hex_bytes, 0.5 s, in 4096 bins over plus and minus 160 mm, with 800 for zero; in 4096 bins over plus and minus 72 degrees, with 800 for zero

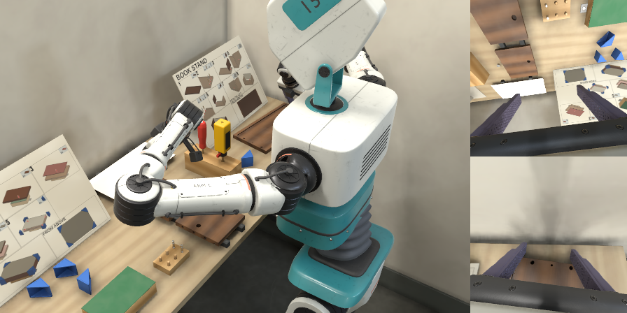R 276 1124 1882, 33 87 38, 75 0 -66, 100. L -236 885 1163, -48 82 32, -55 0 -83, 128. Base. Camera 1947, 0 59 81, 100 0 0

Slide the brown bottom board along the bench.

6827FB732800800800380800800800800800800000800800800
